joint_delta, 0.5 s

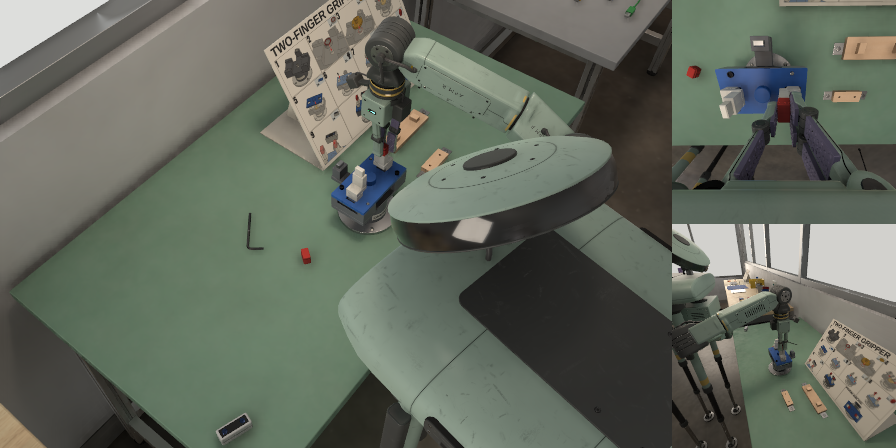R joints 97 110 -64 112 -61 104 13, 545 -226 177, 0 0 -100, 18 -98 0, 14. Torso joints 610. Base. Camera -106 454 1173, 45 -39 -80, -65 -76 0

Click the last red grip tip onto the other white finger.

R498507507490507508498510 B500500500
